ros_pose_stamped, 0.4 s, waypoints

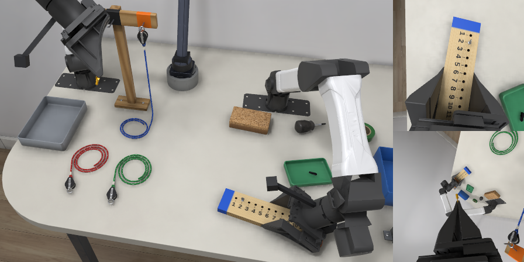R 362 -91 309, 26 74 -62, -64 -34 -68, 1. L 447 294 15, -12 -52 -85, -97 22 0, 60. Camera 895 204 767, -66 -12 -74, -17 99 0
right_pose: {position: {x: 0.3621, y: -0.0911, z: 0.3092}, orientation: {x: -0.818, y: 0.372, z: 0.041, w: 0.436}}
right_gripper: {position: 0.0006}
left_pose: {position: {x: 0.4470, y: 0.2938, z: 0.0146}, orientation: {x: 0.599, y: -0.752, z: 0.172, w: 0.215}}
left_gripper: {position: 0.0598}

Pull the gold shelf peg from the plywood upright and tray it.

right_pose: {position: {x: 0.3612, y: -0.0984, z: 0.3068}, orientation: {x: -0.859, y: 0.302, z: 0.016, w: 0.413}}
right_gripper: {position: 0.0000}
left_pose: {position: {x: 0.4512, y: 0.2924, z: 0.0149}, orientation: {x: 0.599, y: -0.750, z: 0.186, w: 0.212}}
left_gripper: {position: 0.0748}
